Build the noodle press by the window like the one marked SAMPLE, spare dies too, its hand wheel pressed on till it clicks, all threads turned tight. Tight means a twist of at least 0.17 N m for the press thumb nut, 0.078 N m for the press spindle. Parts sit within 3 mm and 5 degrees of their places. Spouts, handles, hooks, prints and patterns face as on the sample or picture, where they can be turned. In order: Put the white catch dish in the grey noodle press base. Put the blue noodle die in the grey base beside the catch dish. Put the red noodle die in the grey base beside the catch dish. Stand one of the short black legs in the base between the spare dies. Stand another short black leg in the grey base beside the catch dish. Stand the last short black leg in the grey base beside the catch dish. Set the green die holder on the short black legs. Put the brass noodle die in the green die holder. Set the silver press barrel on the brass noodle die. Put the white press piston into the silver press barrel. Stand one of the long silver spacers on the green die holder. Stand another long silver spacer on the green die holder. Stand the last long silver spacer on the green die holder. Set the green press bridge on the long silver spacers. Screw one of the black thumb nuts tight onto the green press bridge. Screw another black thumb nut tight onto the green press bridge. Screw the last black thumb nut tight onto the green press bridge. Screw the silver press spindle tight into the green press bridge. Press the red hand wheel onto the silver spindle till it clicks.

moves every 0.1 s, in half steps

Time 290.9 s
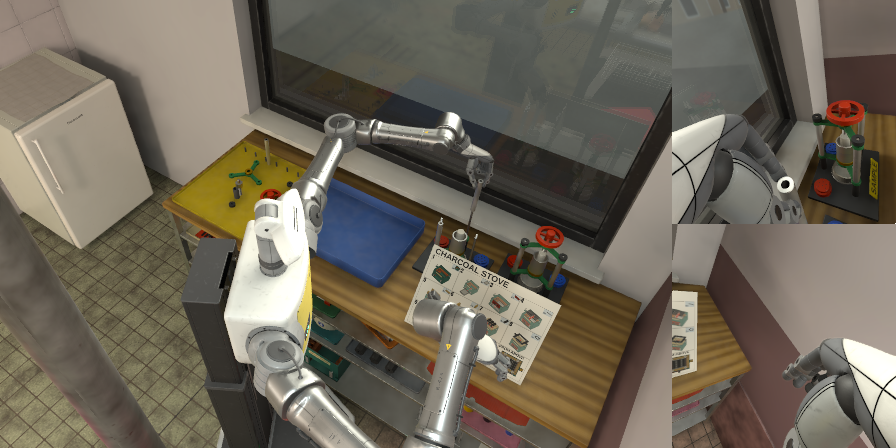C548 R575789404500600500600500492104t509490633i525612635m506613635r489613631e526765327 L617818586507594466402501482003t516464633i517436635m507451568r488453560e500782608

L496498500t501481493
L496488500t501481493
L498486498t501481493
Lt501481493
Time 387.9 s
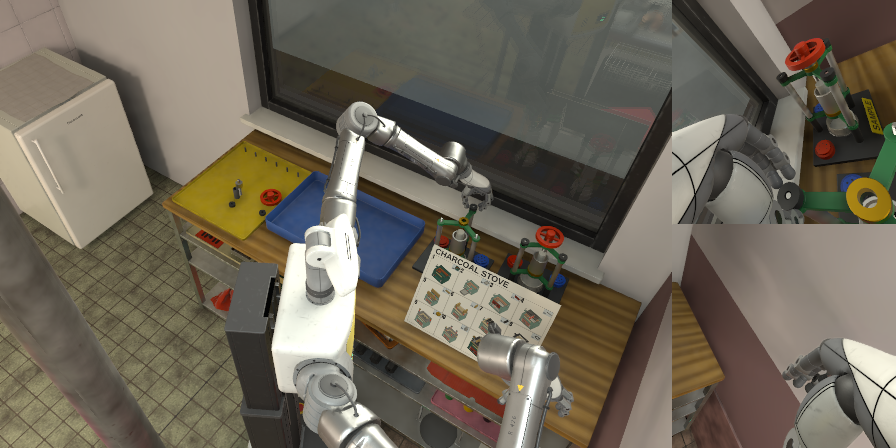C548 R604789384500600500600500492104t509490633i525612635m506613635r489613631e554766307 L617843585499600500400499501030t515472634i526426635m506426635r489455568e512753585

L492498495500432498500r500501503
L496498498500418496500
L498498500500416498500t500497500i500502500m500503500r500500501
L498494498500428498500t501496500i500504500m500504500
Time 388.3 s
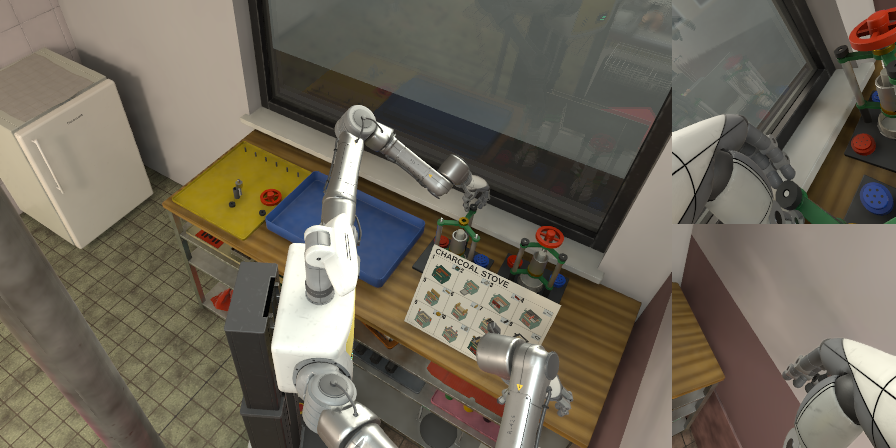C548 R604789384500600500600500492104t509490633i525612635m506613635r489613631e554766307 L616843585500600500414500449030t515472634i526426635m506426635r489456571e511762589

L496496498500458500500t501496500m500504500
L496498498500506500500t501496500i500504500m500504500
L496498498502548500500t499500500i500499500m501500500
L494496497502578500500t500495499i500501500m500501499r500500499
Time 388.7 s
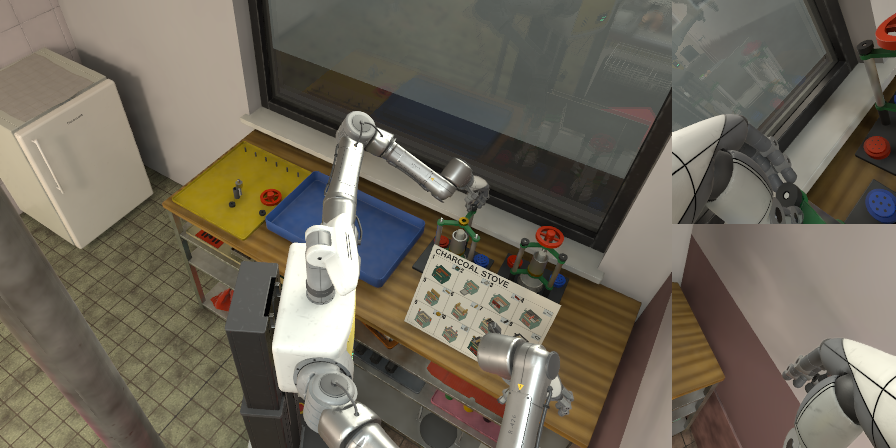C548 R604789384500600500600500492104t509490633i525612635m506613635r489613631e554766307 L617843585500600500415500447023t515469634i526430635m507430635r489456571e511764589

L494498497500590500500t501491497i499502499m500503498r500500497
L496496500498580500500t501488497i499505499m500506498
L498494502498566498500t500490497m500507498r500500497
L498494502500558498500t500489497i500505499m500507498r500500497
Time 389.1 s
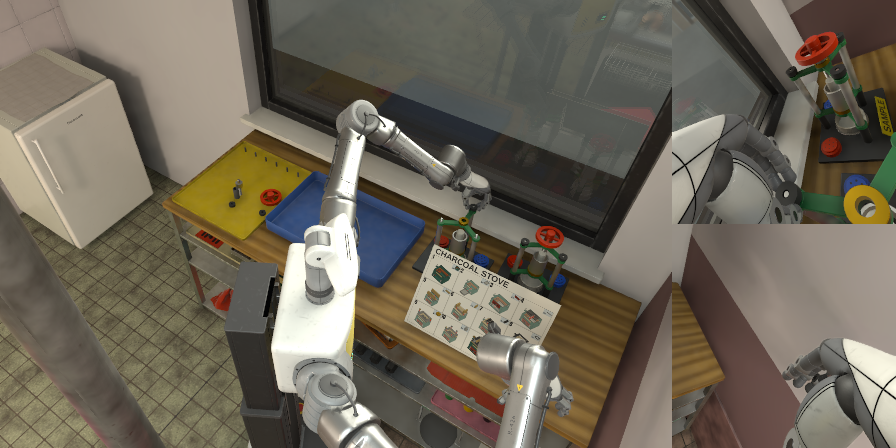C548 R604789384500600500600500492104t509490633i525612635m506613635r489613631e554766307 L616844585500600500400500502021t516468634i525431635m507430635r489456568e512752585

L498494498500562500500t500488497r500500497
L498494498500574500500t500488497m500505499r500499497
L498496498498582500500t501487497r500499497
L498496498500594500500t501487496r500499497
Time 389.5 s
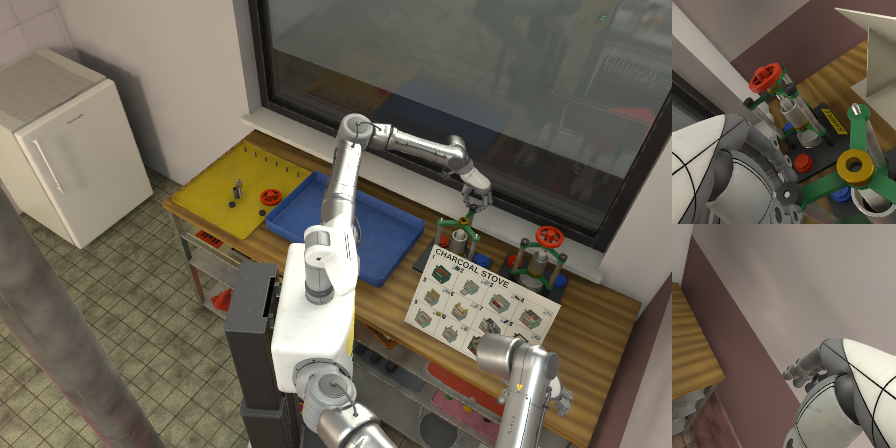C548 R604789384500600500600500492104t509490633i525612635m506613635r489613631e554766307 L616843585501600501413500550020t516468634i526431635m507430635r489455564e511773591

L498496496500604502500t500488497m500505498r500499497
L501496494500612502500t500489497
L501496492500612502500t500490498e627566462
L499496492500596502500t500495499i500502500m500502500e615532460
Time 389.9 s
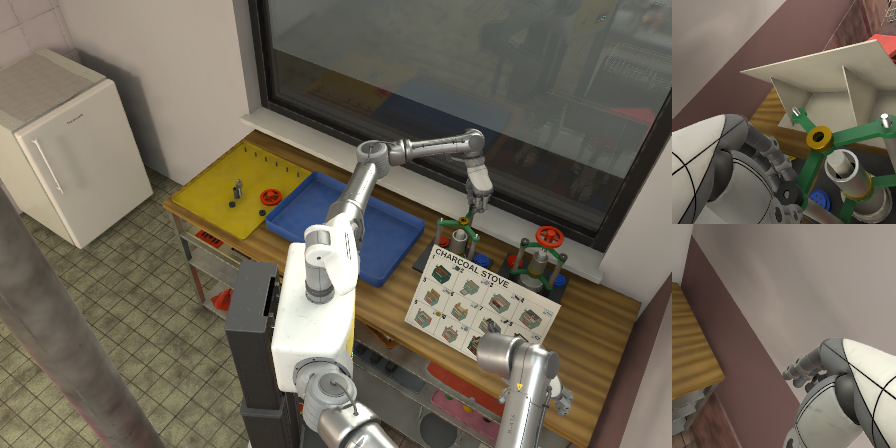C548 R604789384500600500600500492104t509490633i525612635m506613635r489613631e554766307 L616844585501600500473500596021t516468634i526431635m507431635r489454561e529794588

L499494492500574502500t500499499i500499500m500499500r500500501e592516464
L497494494502546502500t500499499
L497494494502520502500t500499499i500498500m500497500
Li500498500
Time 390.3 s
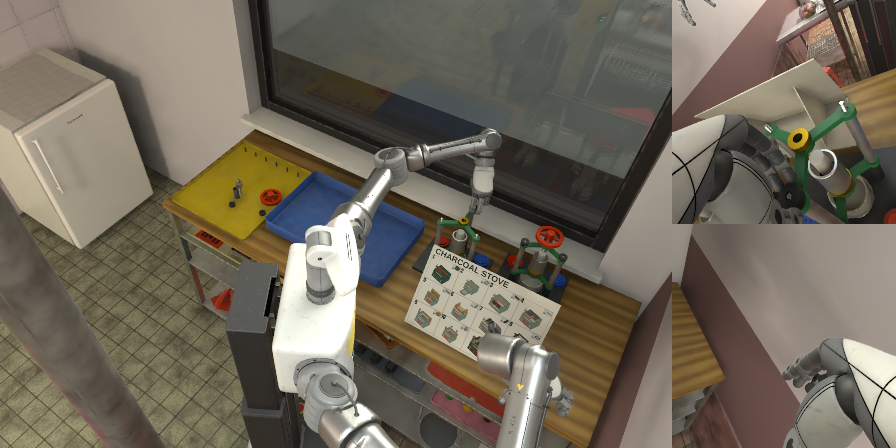C548 R604789384500600500600500492104t509490633i525612635m506613635r489613631e554766307 L617843585501600499510501600025t515471634i526430635m507429635r489454562e540796583

Lt500499499i500497500m500497500
Lm500497500
L498498498502484502500
L498498498502464502500
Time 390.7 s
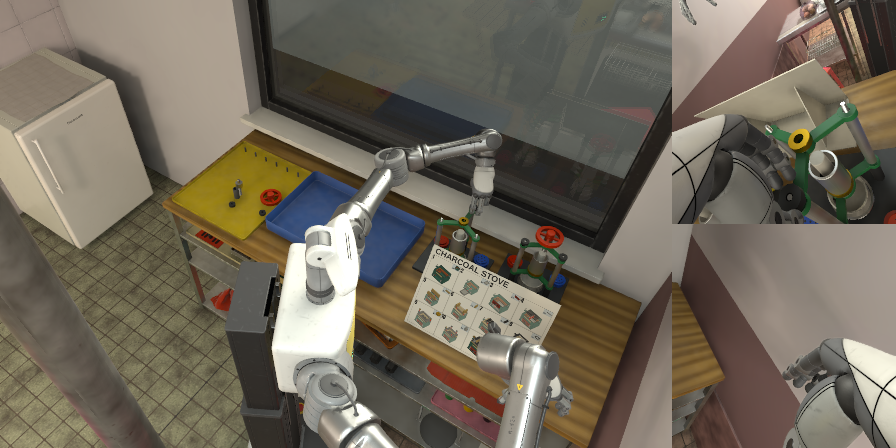C548 R604789384500600500600500492104t509490633i525612635m506613635r489613631e554766307 L617843584500600500506500600030t515472633i526427635m507426635r489454562e540796583

L496496500500436500500
L494496499500412498500t500498500
L492496499500400498500t500497500e394444535
L494496497498396498500e403414524
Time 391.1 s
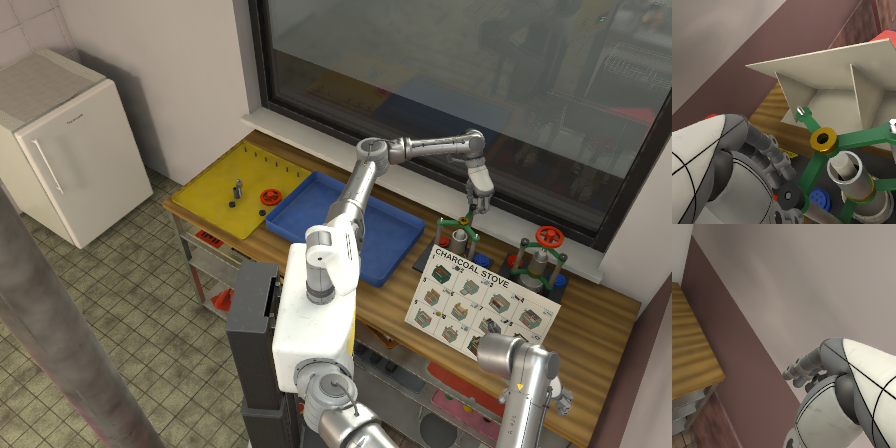C548 R604789384500600500600500492104t509490633i525612635m506613635r489613631e554766307 L616843585499600501450499587028t515471633i526427635m507426635r489454562e522789590

L496494498498398498500t500499500r500501501
L498496498500398498500t500501500
L498498498500410498500r500501502
L496498496500428498500t500502500i500499500r500501505
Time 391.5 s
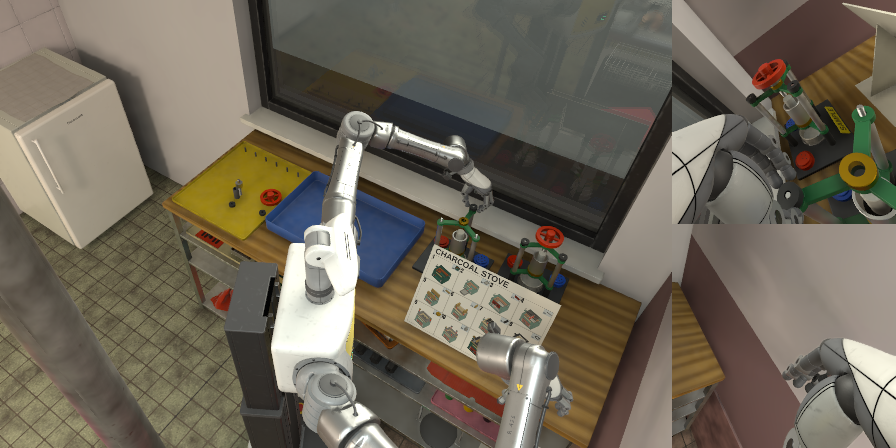C548 R604789384500600500600500492104t509490633i525612635m506613635r489613631e554766307 L616843585499600501406499533028t515471634i526427635m507426635r489456563e511763589

L496498498500438498500r500501506
L496498498500440498500
L494498497500438498500r500500503
L494498495500436498500r500500502
